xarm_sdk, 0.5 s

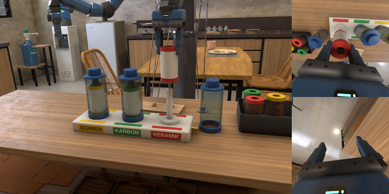R 621 -150 294, 0 0 -100, 0 100 0, 94. L 354 694 286, 0 0 -100, 69 -73 0, 53. Base. Camera 732 1419 409, -35 -88 -32, -92 39 -4
right.set_servo_cartesian([620.5, -149.9, 293.6, 180.0, 0.0, 180.0])
right.set_gripper_position(850)
left.set_servo_cartesian([354.0, 693.6, 285.6, -179.9, -0.1, 43.5])
left.set_gripper_position(479)
base.move(0.0, 0.0, 0.0)

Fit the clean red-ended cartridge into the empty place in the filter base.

right.set_servo_cartesian([620.5, -149.5, 293.7, 180.0, 0.0, 180.0])
left.set_servo_cartesian([354.6, 694.8, 230.9, -180.0, -0.1, 43.5])
left.set_gripper_position(387)
base.move(0.1, 0.1, 0.0)
